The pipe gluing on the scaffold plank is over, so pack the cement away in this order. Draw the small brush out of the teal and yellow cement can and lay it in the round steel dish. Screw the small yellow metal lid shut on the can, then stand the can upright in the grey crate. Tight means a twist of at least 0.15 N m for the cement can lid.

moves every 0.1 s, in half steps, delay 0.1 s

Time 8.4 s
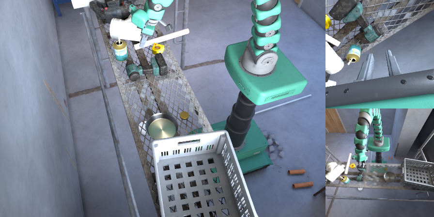C554 R474702491464593503487498401028e551613493

R467522601495520522500
R465524599494520521500
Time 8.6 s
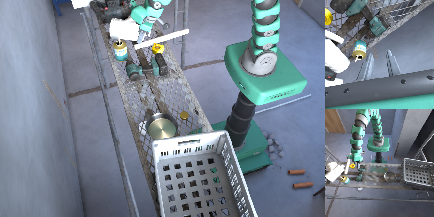C554 R470704502457590504480495402028e551615500

R464530598492520522500
R461532597491520523500
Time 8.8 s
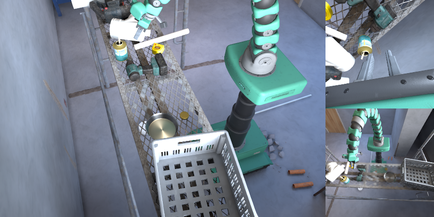C554 R466708512451587504474490404028e549618507

R459534594491520523500
R454538588489522525500
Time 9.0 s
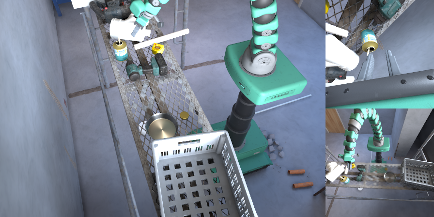C554 R462712522445583505468484407028e547622514

R450544578488522526500
R451550567488520526500
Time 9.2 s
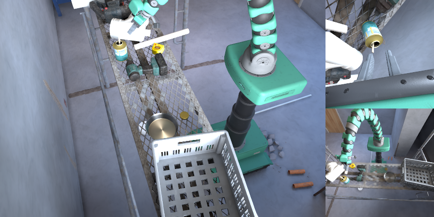C554 R456717531438578505462476410028e544628521

R456546547490516522500
R466534525493512516500
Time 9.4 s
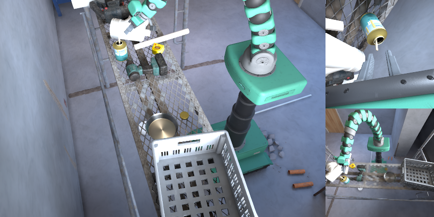C554 R451722536433574506459469414028e540634527

R479522509496508511500
hold
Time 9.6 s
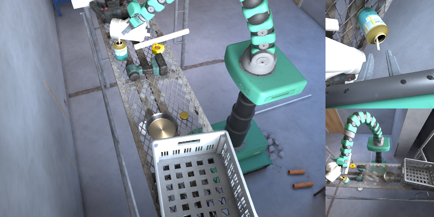C554 R449725537430571507458466416028e538637528

hold
hold
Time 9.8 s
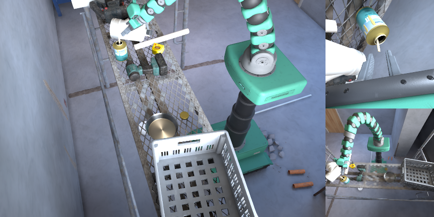C554 R449725537430571507457466416028e538637528

hold
hold
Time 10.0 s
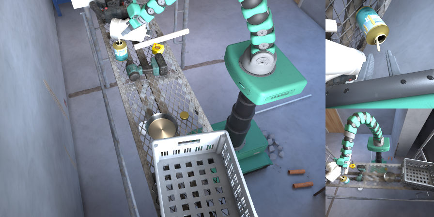C554 R448725537430571507457466416028e538637528

R500494500
hold
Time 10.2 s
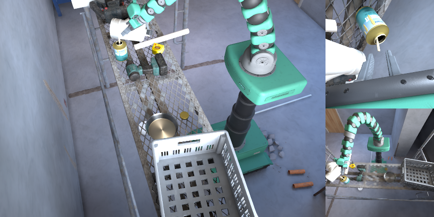C554 R448725537430571507457466416028e538637528

hold
hold
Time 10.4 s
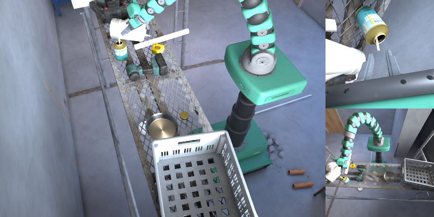C554 R448725537430571507457466416028e538637528

R490510503
R480522507
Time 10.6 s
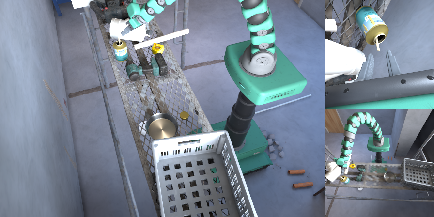C554 R448726538430571507458466416028e537638528

R468532508
R466534510
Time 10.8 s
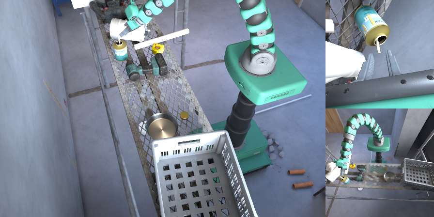C554 R444729538430571507457466416028e534641529

R470530507
R477520504
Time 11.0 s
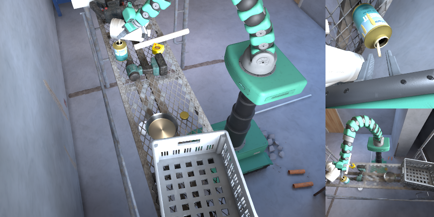C554 R440733539430571507457466416028e530645530

R490508501
hold
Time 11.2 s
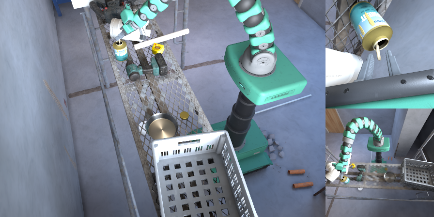C554 R439735539430571507457466416028e529647530

hold
R501498502
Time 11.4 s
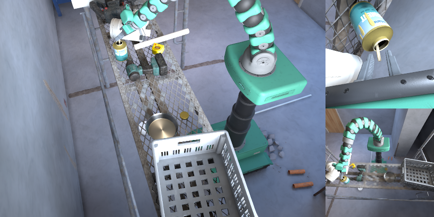C554 R439735539430571507457466416028e529647529

hold
hold
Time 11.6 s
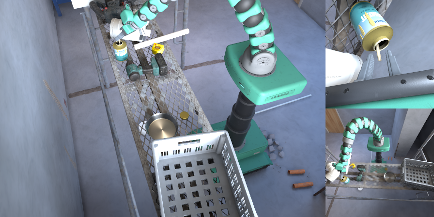C554 R439735540430571507457466416028e528647530

R500498500500500500472
hold
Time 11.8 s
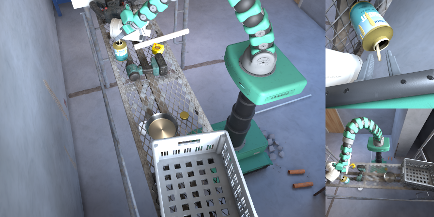C554 R439735540430571507457466416028e528647530

hold
R503496500
